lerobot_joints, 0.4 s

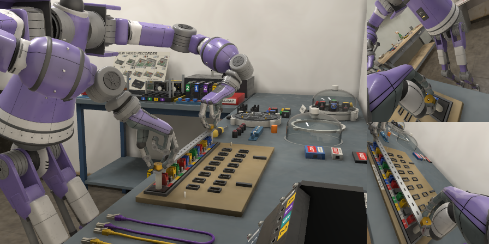R joints 112 76 -116 124 53 -33 34, 432 -225 88, 5 3 -100, 84 53 5, 15, tips 14 32 124, 24 61 125, 6 63 125, -10 44 55. L joints 106 51 -104 80 130 -81 -109, 437 225 86, -3 -5 -100, 62 78 -6, 16, tips 15 -31 124, 24 -61 125, 5 -63 125, -10 -43 56. Torso joints 470. Base. Camera 797 -1075 384, -32 92 -21, 94 33 0
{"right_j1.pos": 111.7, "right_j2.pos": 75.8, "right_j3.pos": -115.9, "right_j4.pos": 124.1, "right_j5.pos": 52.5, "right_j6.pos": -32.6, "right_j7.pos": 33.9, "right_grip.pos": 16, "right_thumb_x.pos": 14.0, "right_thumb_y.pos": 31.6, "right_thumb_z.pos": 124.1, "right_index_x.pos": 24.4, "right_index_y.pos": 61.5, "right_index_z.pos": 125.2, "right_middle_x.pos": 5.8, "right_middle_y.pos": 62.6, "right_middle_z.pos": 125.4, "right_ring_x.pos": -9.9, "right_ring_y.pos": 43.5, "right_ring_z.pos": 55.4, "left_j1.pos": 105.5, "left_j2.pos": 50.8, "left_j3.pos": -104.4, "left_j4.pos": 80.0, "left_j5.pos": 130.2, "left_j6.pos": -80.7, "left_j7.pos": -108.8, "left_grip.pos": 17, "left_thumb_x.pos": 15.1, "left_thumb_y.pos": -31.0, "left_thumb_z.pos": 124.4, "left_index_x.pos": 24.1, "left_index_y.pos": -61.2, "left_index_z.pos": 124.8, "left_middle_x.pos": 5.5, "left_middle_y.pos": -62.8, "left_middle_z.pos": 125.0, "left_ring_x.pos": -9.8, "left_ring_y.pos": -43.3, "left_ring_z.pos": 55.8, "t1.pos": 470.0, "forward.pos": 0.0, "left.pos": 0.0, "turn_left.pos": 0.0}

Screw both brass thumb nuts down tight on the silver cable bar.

{"right_j1.pos": 101.2, "right_j2.pos": 68.3, "right_j3.pos": -106.6, "right_j4.pos": 132.9, "right_j5.pos": 27.0, "right_j6.pos": -67.7, "right_j7.pos": 88.7, "right_grip.pos": 0, "right_thumb_x.pos": 17.6, "right_thumb_y.pos": 47.4, "right_thumb_z.pos": 119.2, "right_index_x.pos": 22.6, "right_index_y.pos": 52.2, "right_index_z.pos": 122.3, "right_middle_x.pos": 5.6, "right_middle_y.pos": 54.7, "right_middle_z.pos": 122.3, "right_ring_x.pos": -9.9, "right_ring_y.pos": 43.6, "right_ring_z.pos": 55.4, "left_j1.pos": 106.7, "left_j2.pos": 38.9, "left_j3.pos": -106.4, "left_j4.pos": 73.3, "left_j5.pos": 121.3, "left_j6.pos": -98.4, "left_j7.pos": -134.2, "left_grip.pos": 1, "left_thumb_x.pos": 14.3, "left_thumb_y.pos": -46.7, "left_thumb_z.pos": 119.8, "left_index_x.pos": 22.7, "left_index_y.pos": -54.0, "left_index_z.pos": 122.4, "left_middle_x.pos": 5.4, "left_middle_y.pos": -53.8, "left_middle_z.pos": 121.3, "left_ring_x.pos": -9.8, "left_ring_y.pos": -43.4, "left_ring_z.pos": 55.8, "t1.pos": 470.4, "forward.pos": 0.1, "left.pos": 0.0, "turn_left.pos": 0.0}
